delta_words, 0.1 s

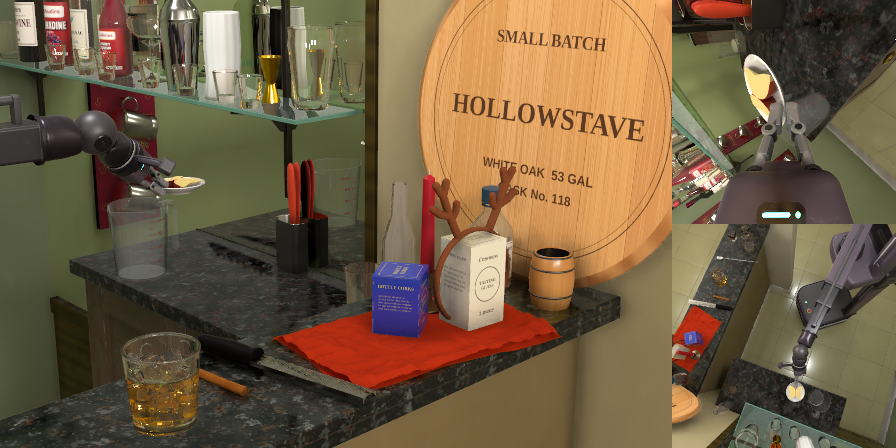R -322 453 1824, 42 64 64, -31 77 -56, 3. Camera 674, 0 28 96, 100 0 0

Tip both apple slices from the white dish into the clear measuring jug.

R left 28 down 1 away 33 tipnear 1 ccw 5 tipright 1 close 3
